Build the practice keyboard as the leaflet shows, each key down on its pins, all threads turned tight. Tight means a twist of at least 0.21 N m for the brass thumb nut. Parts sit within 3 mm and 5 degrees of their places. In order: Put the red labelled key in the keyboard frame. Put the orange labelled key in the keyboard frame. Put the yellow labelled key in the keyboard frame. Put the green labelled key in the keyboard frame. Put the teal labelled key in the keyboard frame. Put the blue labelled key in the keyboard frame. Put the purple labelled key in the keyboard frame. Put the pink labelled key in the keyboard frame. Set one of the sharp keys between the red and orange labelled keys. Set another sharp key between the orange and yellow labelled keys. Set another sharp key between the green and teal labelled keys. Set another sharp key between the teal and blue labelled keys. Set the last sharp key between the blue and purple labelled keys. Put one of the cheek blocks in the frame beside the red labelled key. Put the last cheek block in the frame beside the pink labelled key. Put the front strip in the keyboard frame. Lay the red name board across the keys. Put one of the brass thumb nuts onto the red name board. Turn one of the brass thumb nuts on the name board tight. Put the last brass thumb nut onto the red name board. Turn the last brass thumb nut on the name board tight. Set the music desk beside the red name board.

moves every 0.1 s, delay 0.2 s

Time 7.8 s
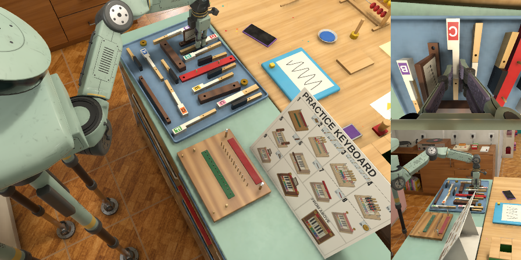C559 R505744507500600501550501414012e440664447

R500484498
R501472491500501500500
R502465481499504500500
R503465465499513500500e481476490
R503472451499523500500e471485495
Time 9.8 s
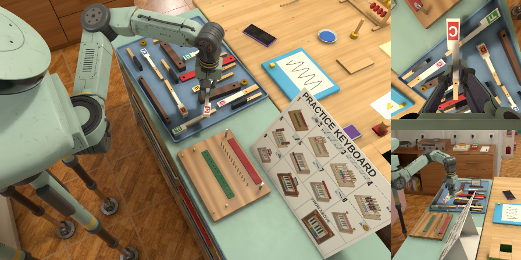C559 R512723421500600501402500519012e428672452

R505501442499542500500e539506495
R505500445499531500500e539503492
R504500450499521500500e537499489
R503503462500511500500e528497490
R503508473499505500500e520500493
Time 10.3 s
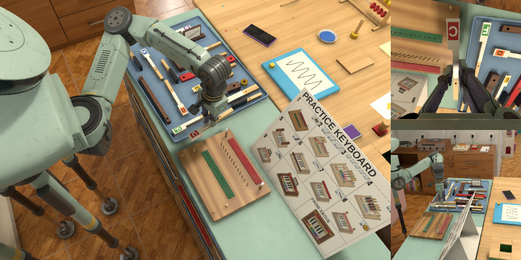C559 R515723391500600501445500583012e447674449

R502516486
R500522495
R500520500
R500512501
R500506500
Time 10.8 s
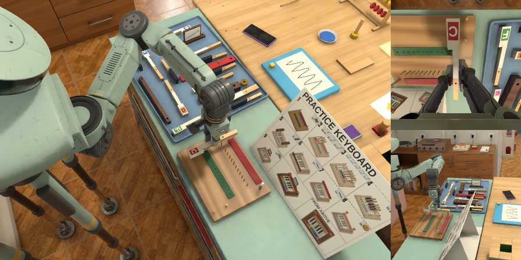C559 R516730378500600500454500589012e457675446

hold
hold
hold
R500501501
R500503501
R500505501
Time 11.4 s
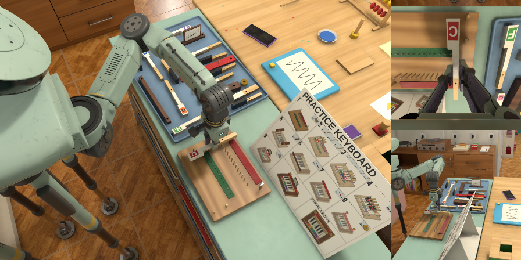C559 R516733378500600500454500589012e457677447

R500506500
R500506500
R500505500
R500505500
R500506500
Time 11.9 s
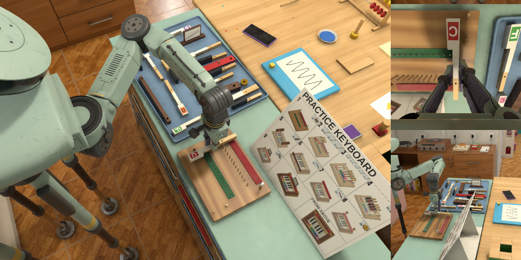C559 R516736378500600500454500589012e457678447

R500506500
R500505500
R500504500
hold
hold
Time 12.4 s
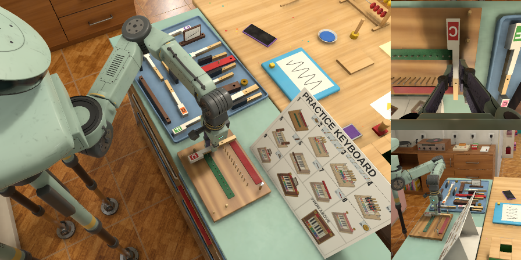C559 R516739378500600500454500589012e457680447

R500500500
hold
hold
hold
R500500500500500500510
R500500500500500500503
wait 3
